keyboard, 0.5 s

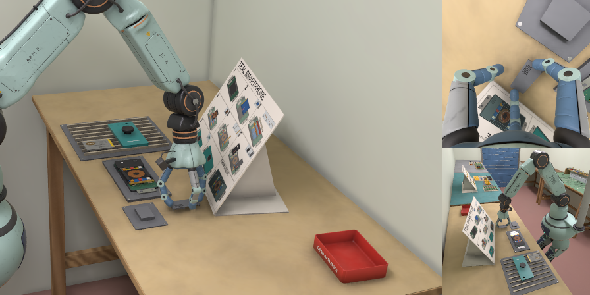R -21 876 1571, 9 98 -18, -40 20 89, 61, tips 0 -32 145, 37 17 146, -38 17 147. Base. Camera 907, 3 42 91, 100 -7 0

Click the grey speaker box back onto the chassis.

> a63 r23 w48 x15
